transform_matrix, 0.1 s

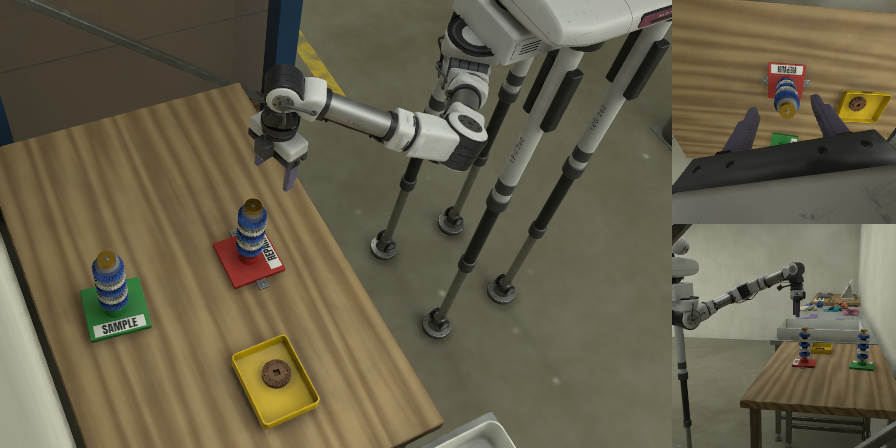R 781 109 271, 1 0 -100, -26 96 0, 70. Camera 1291 928 1457, -38 -45 -81, -86 49 14
matrix: -0.965 -0.263 0.005 0.781 -0.263 0.965 0.002 0.109 -0.006 0.001 -1.000 0.271; gripper: 0.070

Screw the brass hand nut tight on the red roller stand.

matrix: -0.965 -0.262 0.001 0.736 -0.262 0.965 0.001 0.100 -0.001 0.001 -1.000 0.286
